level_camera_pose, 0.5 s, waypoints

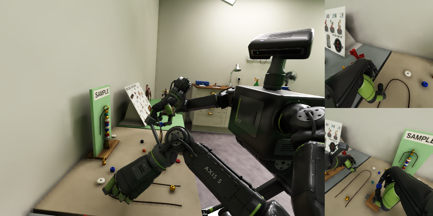R 8 234 559, 6 87 -50, -99 0 -13, 6, tips 18 31 106, 18 60 107, 7 45 66, -10 42 59, -22 41 54. L -95 340 352, -35 87 36, 72 0 70, 18, tips 17 -24 107, 17 -71 108, 6 -44 75, -10 -40 66, -21 -39 59. Base. Camera 408, 2 26 96, 100 -6 0
R502559390506587450401500487006t500500500i500500500m500500500r500500500l500500500 L476585338465587536572500570018t500500500i500500500m500500500r500500500l500500500 B500500500

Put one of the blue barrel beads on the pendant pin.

R502565388506587450401500487004t500501499i500497499r500500499l501500500 L476585338465587536572500569019t501501500r500501500l501500501
